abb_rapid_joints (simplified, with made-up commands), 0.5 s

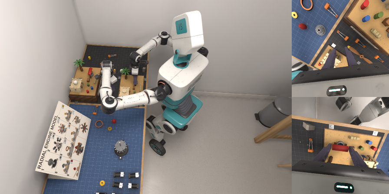R joints 89 -7 -88 85 -91 92 -128, 365 114 69, -1 0 -100, -64 77 0, 76. L joints 123 66 -119 112 -78 86 128, 410 331 119, 1 0 -100, 100 -8 1, 37. Torso joints 299. Base. Camera -298 782 1314, 33 -41 -85, -73 -68 4
T_ROB_R: MoveAbsJ [89.0,-6.6,-88.2,85.1,-90.6,92.0,-128.4], v10, fine, tool0;
T_ROB_R: g_MoveTo 76.3;
T_ROB_L: MoveAbsJ [122.7,66.3,-119.0,112.2,-78.0,86.4,127.7], v10, fine, tool0;
T_ROB_L: g_MoveTo 37.1;
Set_torso [298.5];
Set_base [0.0,0.0,0.0];

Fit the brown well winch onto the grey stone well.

T_ROB_R: MoveAbsJ [90.6,-6.3,-86.6,85.6,-89.4,93.2,-128.1], v40, fine, tool0;
